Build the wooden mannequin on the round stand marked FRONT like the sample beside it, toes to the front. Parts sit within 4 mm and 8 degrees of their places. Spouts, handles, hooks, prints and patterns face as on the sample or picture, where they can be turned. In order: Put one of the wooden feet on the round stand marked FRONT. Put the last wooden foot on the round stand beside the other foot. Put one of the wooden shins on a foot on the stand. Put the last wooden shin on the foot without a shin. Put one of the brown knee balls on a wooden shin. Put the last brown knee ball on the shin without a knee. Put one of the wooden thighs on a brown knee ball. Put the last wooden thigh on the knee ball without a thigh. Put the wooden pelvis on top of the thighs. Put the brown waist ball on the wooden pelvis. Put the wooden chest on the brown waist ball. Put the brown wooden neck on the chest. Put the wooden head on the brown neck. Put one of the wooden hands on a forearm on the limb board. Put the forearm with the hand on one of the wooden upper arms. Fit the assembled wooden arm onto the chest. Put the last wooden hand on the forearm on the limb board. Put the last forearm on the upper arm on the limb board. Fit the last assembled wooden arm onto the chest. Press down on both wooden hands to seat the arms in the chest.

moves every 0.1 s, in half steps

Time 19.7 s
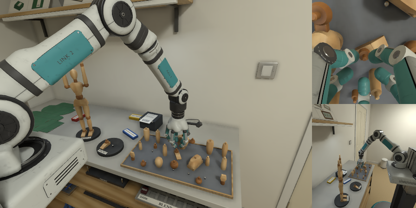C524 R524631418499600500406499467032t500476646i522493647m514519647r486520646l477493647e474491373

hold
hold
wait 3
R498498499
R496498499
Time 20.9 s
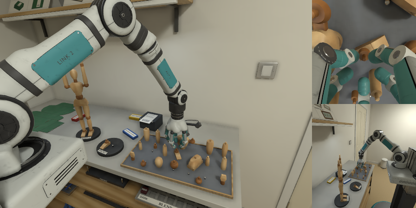C524 R524632418500600500406500467032t500476646i522493647m514519647r486520646l477493647e474492374

R498532499
R499536498
R498532499
R498520499
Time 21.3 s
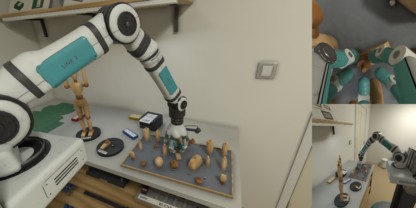C524 R523640418500600500406499466032t500476646i522493647m514519647r486520646l477493647e477497376

R499508498
R499502498
hold
hold
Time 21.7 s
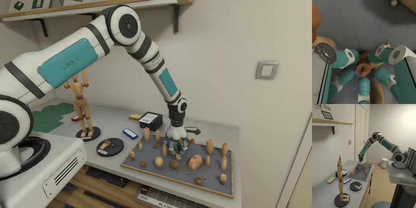C524 R524641418500600500406500466032t500476646i522493647m514519647r486520646l477493647e477498376

Ri498500500m499498500r501499500l502500500
Rt500504500i495501500m497496500r503497500l505501500
hold
Rt500504500i495502500m497495500r503496500l505501500
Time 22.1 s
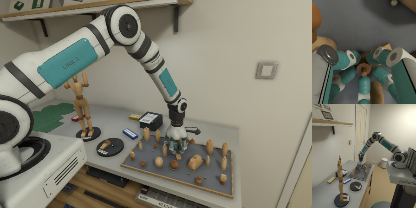C524 R524641418500600500406500466025t500479646i518494647m511516647r488517647l481494647e477498376

Rt500504500i495502500m497495500r503496500l505502500
Rt500504500i495502500m497495500r503496500l505502500
Rt500504501i494502500m496495500r503496500l505502500
Rt500504500i499500499m499499499r503496500l501500499
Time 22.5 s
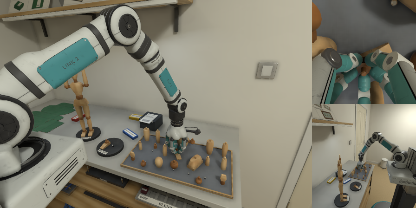C524 R524641418500600500406500466017t500483647i515495648m509513648r490514647l484495648e477498376

Rr500499500
Rt500504497i491503495m495493495r504494496l509503495
Rt500507496i485505493m491488493r507490493l514505493
Rt500507496i486505493m491488493r507490493
hold
R499492498
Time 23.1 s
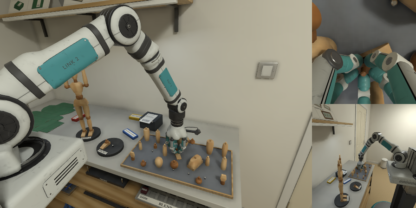C524 R524641418500600500406500466015t500484646i514495647m509512647r491513647l485495647e477498376

R499486498
R499478498
R498476499
R498482499
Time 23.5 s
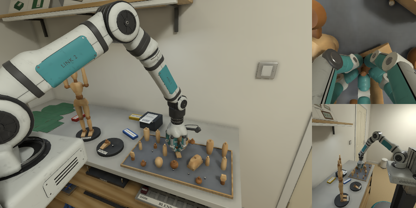C524 R524637418500600500406500466015t500484646i514495647m509512647r491513647l485495647e476495375

hold
hold
hold
R492482500
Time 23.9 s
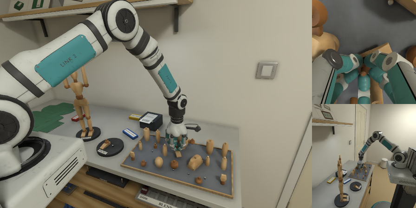C524 R523637418500600500406500466015t500484646i514495647m509512647r491513647l485495647e476495375

R480464503
R462442506500506500500
R444428509500512500500
R433418513500518500500
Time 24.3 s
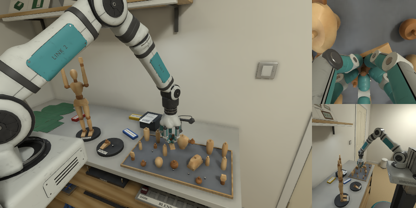C524 R516626420500600500405500470015t500484646i514495647m509512647r491513647l485495647e469485373

R423420513500522500500t500507496r508491493
R411434516500524500500t500508495i485505492m491487492r509489492l515505492
R401454517500526500500t500509495i484506491m490486491r510488492l516506491
R395482519498526501500t500510495i483506490m490486490r510487491l517506491
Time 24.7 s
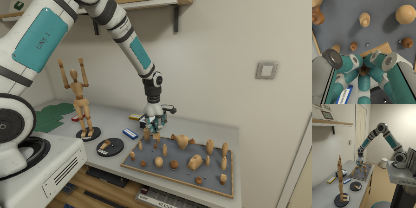C524 R495612424501600500401501489014t500484646i514495648m509512647r491513647l485495647e455473370

R391504520499528502500
R392522522501528502500m490486490
R394528521501528502500
R395532519501528502500
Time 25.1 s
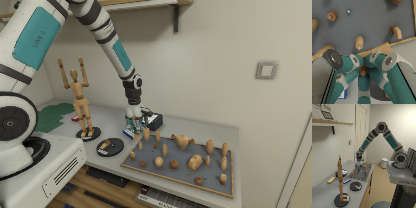C524 R472617428500600499401500510014t500485646i514495648m509512647r491513647l485495647e446471375

R395532519500526500500
R393532519500524500500
R395530519502524501500
R403528517502520501500
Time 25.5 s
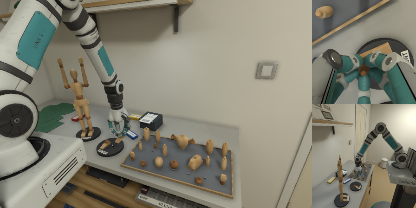C524 R449624433501600500404501528014t500485646i514495648m509512647r491513647l485495647e436473381

R414526513501514502500
R437518511501508502500
R460510507
R482504501
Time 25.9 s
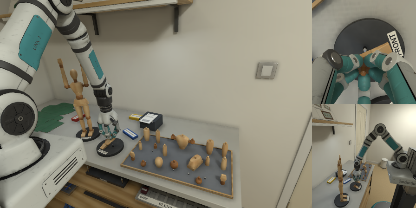C524 R437628435500600500405500533014t500485646i514495648m509512647r491513647l485495647e429476386

hold
hold
hold
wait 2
R503498497i483507490l517505490
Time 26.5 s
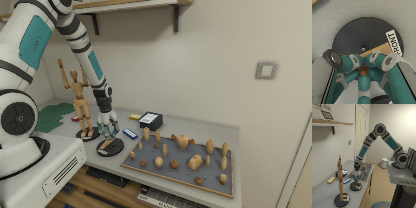C524 R437628435500600500405500532014t500485646i514495648m509512647r491513647l485495647e429476386

R505498496
hold
hold
hold
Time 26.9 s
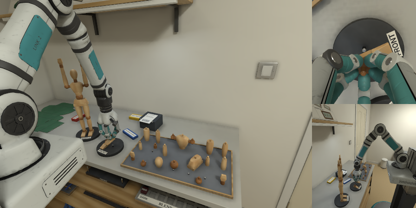C524 R437628435500600500405500532014t500485646i514495648m509512647r491513647l485495647e429476386

R499512498499502496500
R499526498498504494500
R499532498
R501530498499502498500
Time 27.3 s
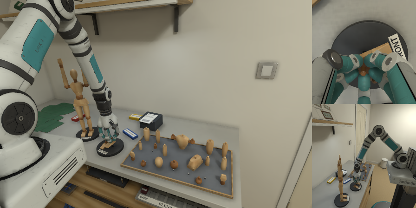C524 R437633435503600499406503534014t500485646i514495648m509512647r491513647l485495647e429479389

R501522498
R501514498
R499508498
R501508498
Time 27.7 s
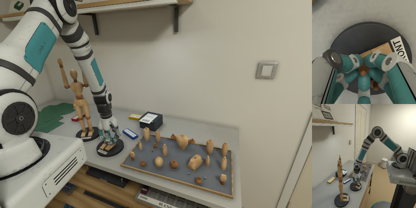C524 R437636435503600499406503535014t500485646i514495648m509512647r491513647l485495647e429482391

R501508498
R501508498
hold
hold
R501504498
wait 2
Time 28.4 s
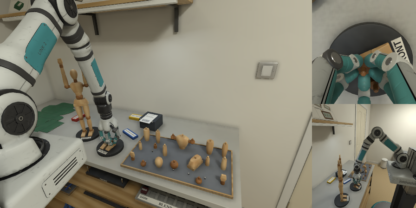C524 R437637435503600499406503535014t500485646i514495648m509512647r491513647l485495647e429483392

R501510498
R501514496
R501518496
R502520493
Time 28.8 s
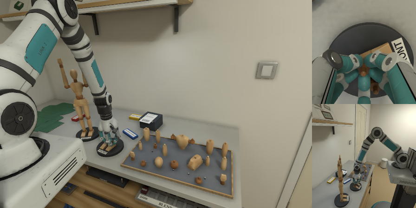C524 R437638435503600499406503535014t500485646i514495648m509512647r491513646l485495647e429484393

R503518495
hold
hold
R501504496
R501496498
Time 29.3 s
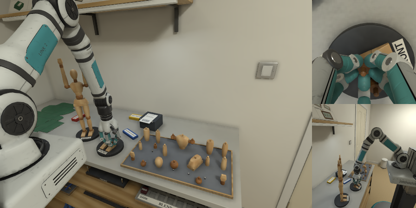C524 R437639435503600499406503535014t500485646i514495647m509512647r491513647l485495647e429484393

R501496498
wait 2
Rt500505497i491503495m494492495r505493496l509503495
Rt500499500i499500500m500499500r500499500l501500500
Ri501500500m500501500r500501500l499500500
Rt500499500m500501500
Ri501500499m500500499r500501499l500500499
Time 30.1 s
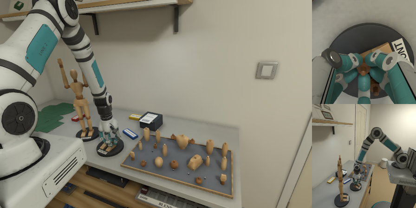C524 R437639435503600499406503535018t500483646i516495648m510514648r490514647l483495648e429484393

Rt500499499m501501499r499501499l499500499
Rt500495500i505498499m503504499r497504499l495498499
Rt500494500i507498499m505506499r496504500l493497499
Ri506498500m503505500r497503501l496498500
Rt500499500i503499500m502502500r499501500
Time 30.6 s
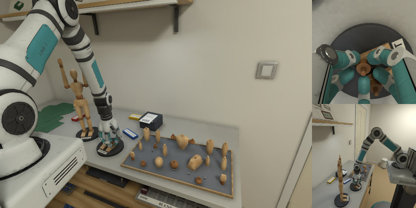C524 R437639435503600499406503535029t500478646i521493647m513518647r487518647l478493647e429484393

hold
hold
R502478499t500496501i504499500m502503500r497504500l497499500
R508458498t500495501
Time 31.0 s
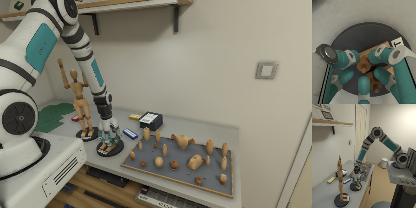C524 R437636435503600499406503535032t500476647i523492647m514519647r486519646l477492647e429483392

R529444500500504500500m502503500
R553442504500510500500t500498500
R580450511501514502500l499500500
R598464510501518502500
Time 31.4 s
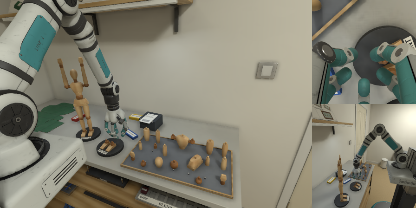C524 R450625437502600499409502542037t500473647i526492647m516521647r484522647l475492647e433476385

R607474512501520502500
R607480512500522500500
R607482512500522500500
R607482512502522499500
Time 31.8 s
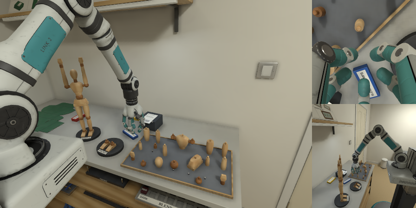C524 R470622439501600499416501554038t500473647i526492647m516521647r484522647l475492647e444478383

R607482510502520501500
R607482510502518499500
R600488509500516500500
R588496511500512500500
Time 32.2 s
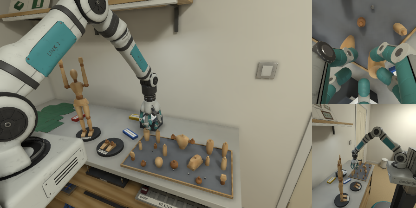C524 R495618443500600499425500566038t500473647i526492647m516521647r484522647l475492647e455482382

R558510507500508500500
R528520503
R508514500
R501504498
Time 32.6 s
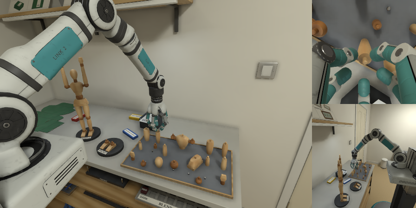C524 R501621443500600499426500568038t500473647i526492647m516521647r484522647l475492647e459487383

hold
hold
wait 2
R498498499
R496498499
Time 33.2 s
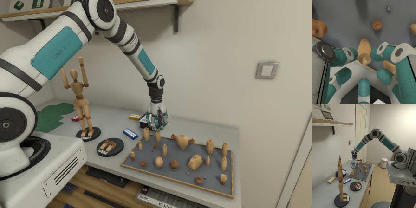C524 R500621443500600499426500568038t500473647i526492647m516521647r484522647l475492647e459487383

hold
hold
hold
R499510498
R499524498
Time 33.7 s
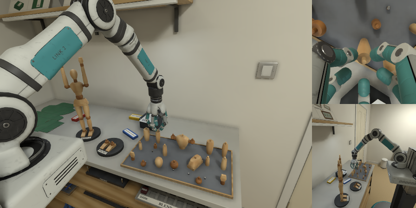C524 R500622443500600500426500568038t500473647i526492647m516521647r484522647l475492647e459488384

R500534500
R501536498
R499530498502500499500
R499522496
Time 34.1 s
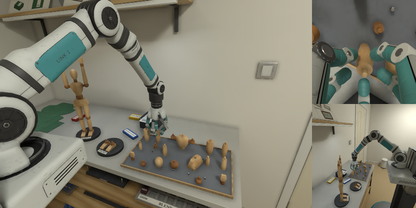C524 R500630444500600500426500568038t500473647i526492647m516521647r484522647l475492647e461492386

R499510498
hold
hold
hold
Rt500504500i496501500m498497500r502497500l504501500
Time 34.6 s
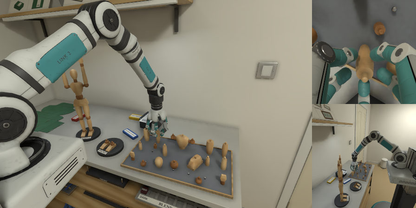C524 R500631444500600500426500568038t500473647i526492647m516521647r484522647l475492647e461493387

Rt500505500i495502500m497496500r503496500l506502500
Rt500505500i494502500m497496500
Rt500505500i494502500m497496500r503496500l506502500
Rt500505500i494502500m497496500r503496500l506502500
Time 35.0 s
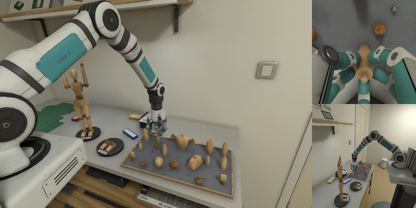C524 R500631444500600500426500568026t500479647i519494647m513517647r487517647l481494647e461493387

Rt500505500i494502500m497496500r503496500l506502500
Rt500505500i498500499m496495500r503496500l504501499
Rt500503498i495501497m497497498r502497498l505502497
Rt500507496i488504493m493491494r506491494l512504493
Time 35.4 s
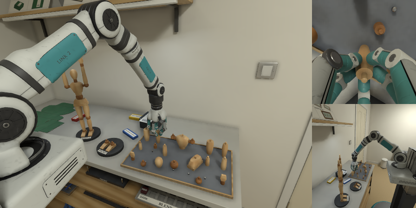C524 R500631444500600500426500568021t500482647i518494647m511515648r489516647l483494648e461493386

Rt500511493i481506489m490486489r510486490l518506489
R497490497t500513493i480507488m489484488r511485489l520506488
R494474493i481506489m489485489
R483456482500502500500
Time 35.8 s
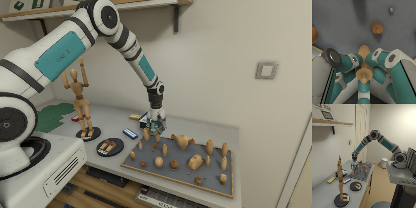C524 R500629443500600500426500568019t500483646i517495647m510514646r489515646l484494647e461491386

R464440467500506500500l519507488
R443434454500510500500
R429436447500512500500
R416448453498516501500
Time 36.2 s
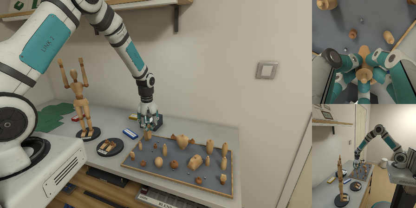C524 R487615433501600501432500573019t500483646i517495647m510514646r489515646l484495647e453477377

R404460469498518501500
R393474490500518500500
R390484508501518502500
R391492518499520502500
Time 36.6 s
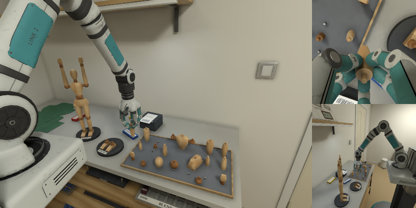C524 R464610432501600500443500582019t500483646i517495647m510514646r489515646l484495647e441468373

R392498522499520502500
R392500524501518502500
R392498524502516501500
R396502523500514500500
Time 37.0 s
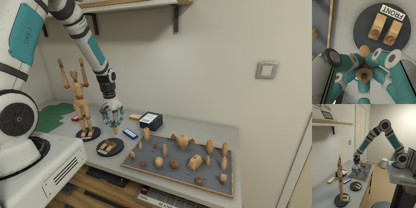C524 R441610437501600500454500589019t500483646i517495647m510514646r489515646l484495647e430467375

R406510520500512500500
R429518514501508502500
R462522506
R488518501
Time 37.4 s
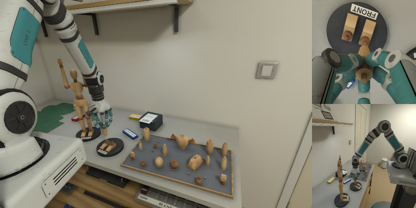C524 R428615440501600500459500591019t500483646i517495647m510514646r489515646l484495647e423469379

R498508501
hold
hold
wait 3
R505498495
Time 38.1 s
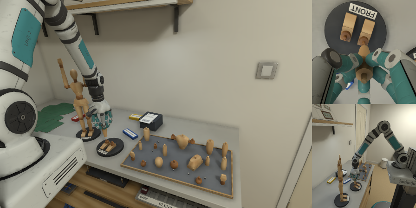C524 R428615440500600500458500591019t500483646i517495647m510514646r489515646l484495647e423470380

hold
hold
hold
R500506500
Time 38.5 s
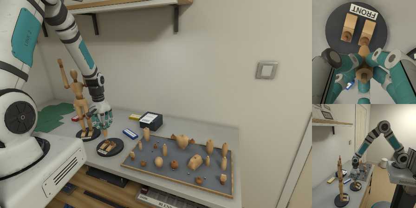C524 R428615440500600500458500591019t500483646i517495647m510514646r489515646l484495647e423470380

R500514500
R499518498499500498500t500512493m490484489r510486490
R501516498
R501512498
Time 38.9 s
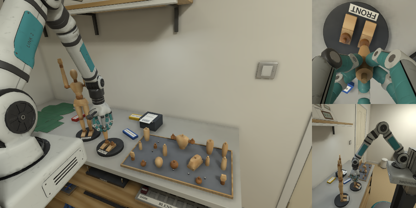C524 R428619440501600500459501591019t500483646i517495647m511514646r489515646l484495647e423472383

R501510498
R501508498
R501508498
R501508498
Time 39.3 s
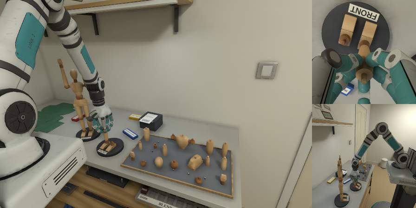C524 R428621440501600500458501591019t500483646i517495647m511514646r489515646l484495647e423473384

R501508498
hold
hold
hold
R501510496t500515491i477507486m487481486r512482487l523508485
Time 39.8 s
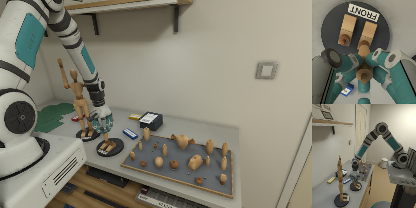C524 R428622440501600500458501591019t500483646i517495647m511514646r490515646l484495647e423474384

R500518494t500516491i476508485m487480485r512481487
R500522494l524509485
R502522493r513481486l524509484
R502518493
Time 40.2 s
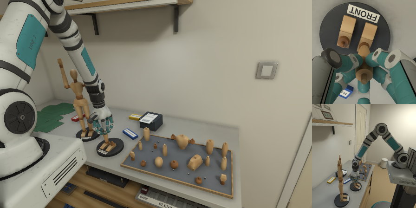C524 R428624440501600500458500591018t500483646i517495647m511514646r489514646l484495647e423475386

Ri476508484m486481485r514481486l524508484
R500516494
hold
R500514494
R501506496
R501498498
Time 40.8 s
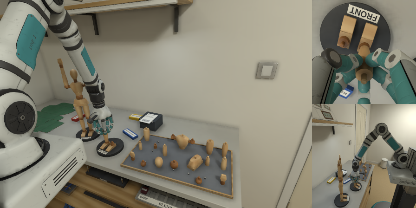C524 R428624440501600500458500591018t500483646i516495646m510514646r490514646l484495647e423475385

R501496498
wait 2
Rt500508496i487504493m493490494r507490494l513504493
Rt500499500i499500500m500499500r500499500l501500500
Ri501500500m500501500r500501500l499500500
